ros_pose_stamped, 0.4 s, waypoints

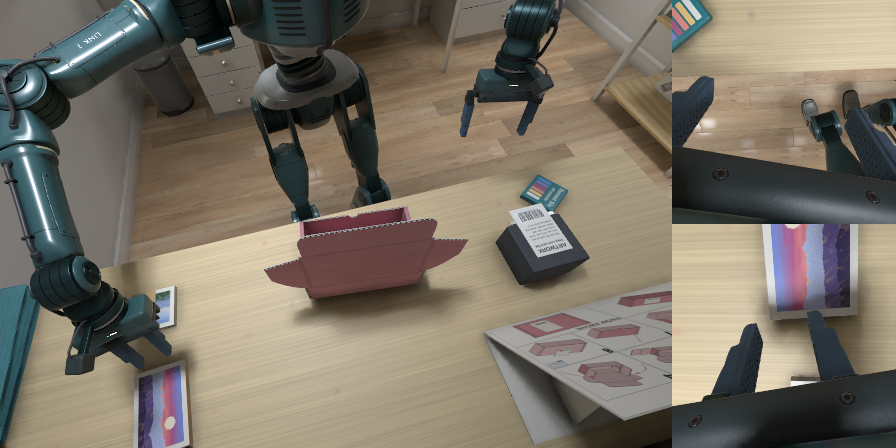R 536 -524 94, 35 1 -94, 4 -100 1, 39. L 403 267 174, 19 -9 -98, -42 -91 0, 110. Base. Camera 769 -218 697, -49 15 -86, 39 92 -7
right_pose: {position: {x: 0.5359, y: -0.5245, z: 0.0938}, orientation: {x: 0.984, y: 0.019, z: 0.176, w: 0.000}}
right_gripper: {position: 0.0390}
left_pose: {position: {x: 0.4034, y: 0.2670, z: 0.1737}, orientation: {x: 0.972, y: -0.211, z: 0.104, w: 0.025}}
left_gripper: {position: 0.1099}
base: {forward: 0.0000, left: 0.0000, turn_left: 0.000}

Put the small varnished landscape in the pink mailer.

right_pose: {position: {x: 0.5635, y: -0.5446, z: 0.0736}, orientation: {x: 0.984, y: -0.025, z: 0.176, w: 0.011}}
right_gripper: {position: 0.0925}
left_pose: {position: {x: 0.4034, y: 0.2670, z: 0.1737}, orientation: {x: 0.972, y: -0.212, z: 0.103, w: 0.025}}
base: {forward: 0.0000, left: 0.0002, turn_left: 0.000}
